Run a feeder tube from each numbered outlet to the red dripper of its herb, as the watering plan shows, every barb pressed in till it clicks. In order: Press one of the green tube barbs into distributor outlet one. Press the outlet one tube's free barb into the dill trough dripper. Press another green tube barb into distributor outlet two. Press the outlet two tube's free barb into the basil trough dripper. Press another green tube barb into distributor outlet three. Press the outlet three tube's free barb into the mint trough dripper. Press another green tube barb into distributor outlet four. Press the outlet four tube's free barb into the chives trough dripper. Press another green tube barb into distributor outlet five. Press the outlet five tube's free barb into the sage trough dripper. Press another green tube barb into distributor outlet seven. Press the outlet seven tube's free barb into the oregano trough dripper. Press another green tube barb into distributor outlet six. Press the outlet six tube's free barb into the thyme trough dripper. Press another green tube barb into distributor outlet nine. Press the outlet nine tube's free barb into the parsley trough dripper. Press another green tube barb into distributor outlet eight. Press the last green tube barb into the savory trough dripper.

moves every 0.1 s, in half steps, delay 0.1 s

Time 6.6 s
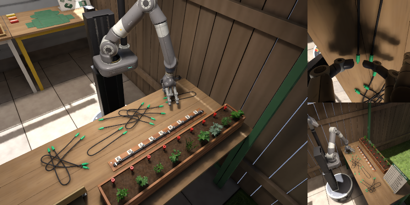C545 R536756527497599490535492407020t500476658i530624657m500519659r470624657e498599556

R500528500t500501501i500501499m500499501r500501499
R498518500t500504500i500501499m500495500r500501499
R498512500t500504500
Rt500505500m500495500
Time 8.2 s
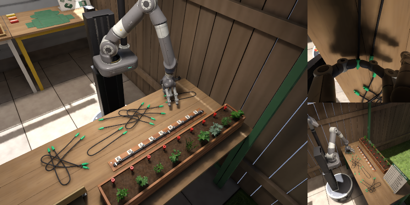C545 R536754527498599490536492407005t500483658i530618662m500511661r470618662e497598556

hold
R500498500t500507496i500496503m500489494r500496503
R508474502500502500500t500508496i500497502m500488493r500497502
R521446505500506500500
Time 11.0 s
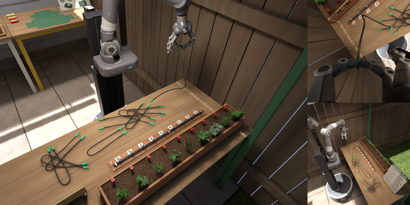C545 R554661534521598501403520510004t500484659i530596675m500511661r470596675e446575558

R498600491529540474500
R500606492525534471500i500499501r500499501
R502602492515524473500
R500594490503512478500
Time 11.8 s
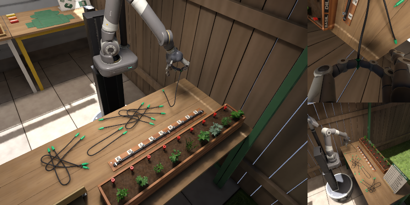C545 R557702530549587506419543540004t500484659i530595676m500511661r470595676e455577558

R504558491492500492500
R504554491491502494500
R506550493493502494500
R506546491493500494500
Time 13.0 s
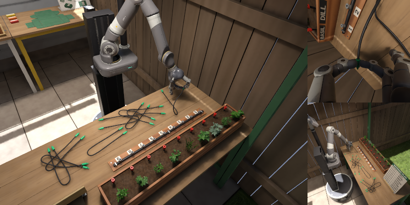C545 R566731519550586485421552532004t500484659i530595676m500511661r470595676e485590558

R524504469482496514500
R526502469480494514500
R531502462473490518500e516516448
R537502455466488523500e532526470
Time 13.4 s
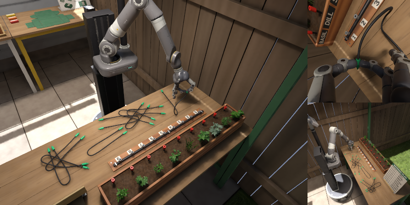C545 R571732510540587472413546519004t500484659i530595676m500511661r470595676e488592547

R541506454459486525500
R542508452451484524500
R542508452446482520500
R540508454443482517500
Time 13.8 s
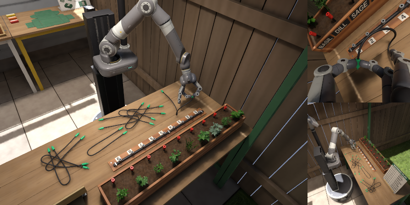C545 R580734499529580447405531494004t500484659i530595676m500511661r470595676e500602551

R537510457441486515500
R533514463438488510500
R528518469437492506500
R524522475439496504500
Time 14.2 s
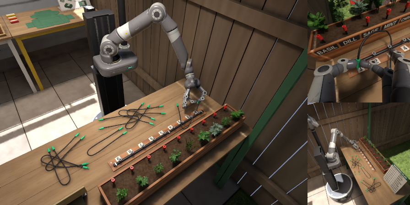C545 R587736489528552419404514476004t500484659i530595676m500511661r470595676e514619565

R521526480442498501500
R516528485447498500500
R510524492457498500500
R505518495469498501500
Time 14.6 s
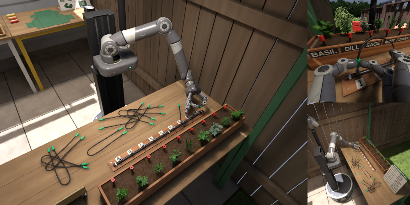C545 R591742485528520406404502472004t500484659i530595676m500511661r470595676e524645576

R500508498484498500500
hold
R500498500
hold
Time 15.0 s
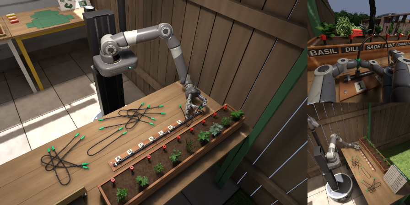C545 R591742485529513405404500471004t500484659i530595676m500511661r470595676e525651578

hold
hold
hold
hold
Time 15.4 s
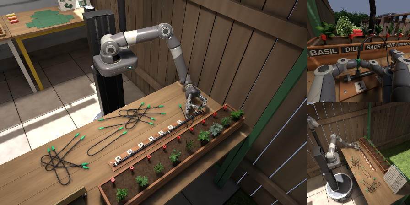C545 R591742485529513405404500471004t500484659i530595676m500511661r470595676e525651579

hold
R499506498498500500500
R499512496496500499500
R499514496
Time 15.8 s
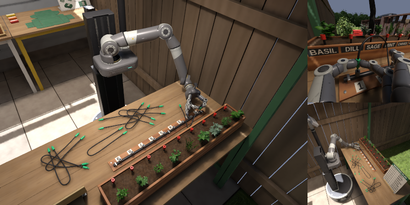C545 R591744485529511405404500471004t500484659i530595676m500511661r470595676e526653579

R499510498
R498510500
R500512502498500500500
R500514502496500499500
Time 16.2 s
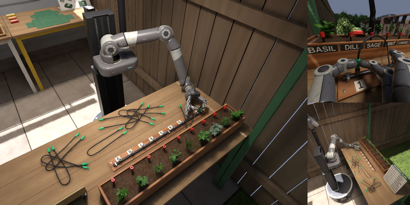C545 R591746485529510405404500471004t500484659i530595676m500511661r470595676e526656579

R499516504494500499500
R499520504494500499500
R497526503
R497530503500500500500
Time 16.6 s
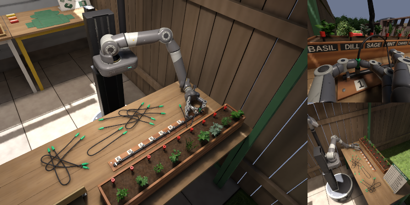C545 R591747485529506404404500471004t500484659i530595676m500511661r470595676e526660580

R500532502
hold
R498526501
hold
hold
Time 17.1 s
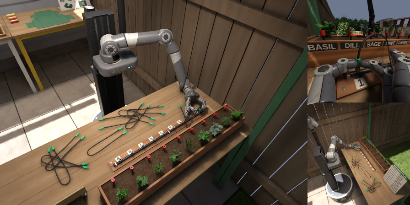C545 R591748485529505404404500471004t500484659i530595676m500511661r470595676e527662580

R500514502
R500506502t500513491m500479486
R500504502t500505497m500492496
Rt500499500m500501500
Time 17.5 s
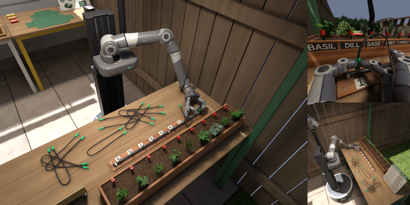C545 R591748485529506404404500471004t500484659i530595676m500511661r470595676e526661580

Rt500498500m500502500
Rt500496500m500504500
R498500501t500495500m500505500
R497496505t500492500i500515492m500510500r500515492
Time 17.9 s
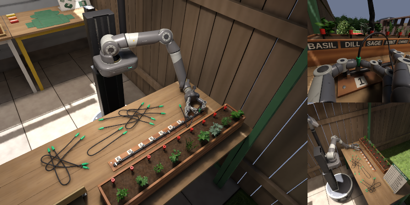C545 R591749485529506404404500471011t500481659i530595676m500515661r470595676e526661580

R495494513t500494499i500517491m500508499r500517491
R493492521t500496499i500520488r500520488
R496490528504500501500i500516489r500516489
R498490534508500502500i500513490r500513490
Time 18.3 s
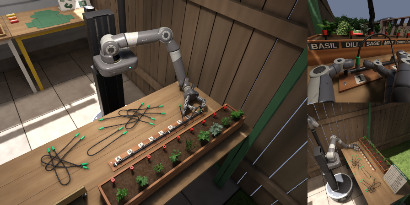C545 R590747490529507405404500471024t500475658i530615665m500522660r470615665e525658583

R508488547516500504500i500509493r500509493
R515486557525500508500
R520482562532502512500t500501500
R521478560538502513500i500501499r500501499
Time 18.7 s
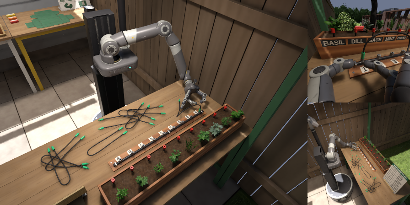C545 R592745502528525407404499471024t500475658i530624657m500523660r470624658e523644582

R508476543532502512500
R489478520526502510500
R478484505533504516500
R476488498544506521500
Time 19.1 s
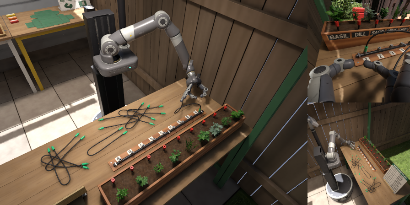C545 R591741509522550416404497472024t500476657i530625657m500523660r470625657e518627573

R475490492553506521500
R475492492555506521500
R473494492555508521500
R472498489555510521500
